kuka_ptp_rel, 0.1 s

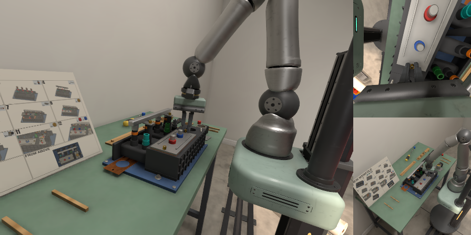R joints 22 7 36 143 -8 31 -91, 325 63 106, 0 0 -100, 93 37 0, 10. Torso joints 545. Base. Camera 135 655 311, 35 -90 -26, -91 -39 12

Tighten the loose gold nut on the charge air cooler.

PTP_REL {A1 -1.45, A2 -0.35, A3 -1.70, A4 0.27, A5 0.85, A6 -0.52, A7 11.00}
GRIP(0.3)
